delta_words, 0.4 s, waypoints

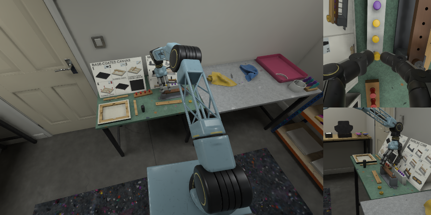R 14 856 920, 19 98 -4, 22 -9 -97, 9, tips 0 -17 176, 30 104 172, 0 15 178, -30 102 173. Camera 954, 0 80 60, 100 0 0

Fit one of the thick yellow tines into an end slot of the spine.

R right 5 up 51 near 16 close 9t500503498i500504497m500494498r500507496
